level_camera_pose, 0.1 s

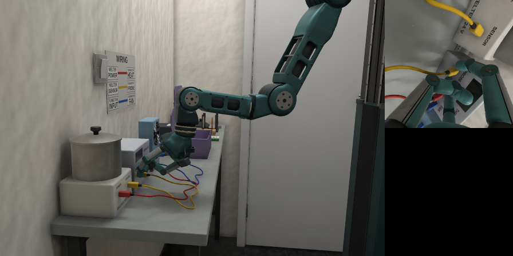R -125 278 864, -71 70 1, -69 -70 15, 35, tips 0 29 104, 20 12 151, -21 12 152. Base. Camera 1130, 0 17 99, 100 -1 0
R469570466429570501431430515035t500500500i500500500m500500500 B500500500

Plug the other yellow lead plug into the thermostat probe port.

R469570466429570501431430515034t500500503i500500502
